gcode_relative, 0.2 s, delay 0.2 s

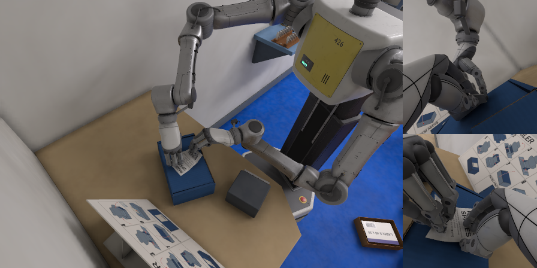R 681 49 95, -6 1 -100, 23 97 0, 22, tips 15 31 134, 25 69 135, 6 68 134, -11 71 132. L 617 43 112, 77 -5 -64, -64 5 -77, 0, tips 18 -46 134, 25 -57 135, 6 -56 135, -11 -54 131. Base. Camera 799 522 814, -26 -59 -77, -93 36 4

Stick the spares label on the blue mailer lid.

T1 G91 G1 X0.6 Y-0.3 Z11.1 A0.0 B0.0 C0.0 S26.6
T1 M100 (middle) 0.0 1.1 0.0
T2 G91 G1 X0.3 Y0.2 Z-0.2
T2 M100 (thumb) 2.0 -11.1 -7.0
T2 M100 (index) -1.4 6.5 -3.1
T2 M100 (middle) -0.8 3.1 -1.9
T2 M100 (ring) 0.0 1.9 -0.9
